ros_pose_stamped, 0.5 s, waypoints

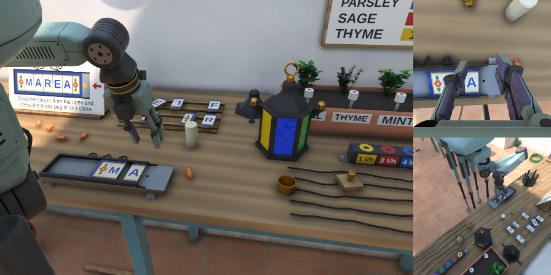R 542 -112 96, 24 -8 -97, -8 -99 7, 47. Base. Camera -25 -342 482, 82 12 -55, 13 -99 -3
pose: {position: {x: 0.5417, y: -0.1118, z: 0.0965}, orientation: {x: 0.991, y: -0.034, z: 0.123, w: 0.038}}
gripper: {position: 0.0472}
base: {forward: 0.0000, left: 0.0000, turn_left: 0.000}

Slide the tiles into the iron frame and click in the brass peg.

pose: {position: {x: 0.6787, y: -0.1891, z: 0.1419}, orientation: {x: 0.985, y: -0.040, z: 0.156, w: 0.057}}
base: {forward: 0.0000, left: -0.0002, turn_left: 0.000}
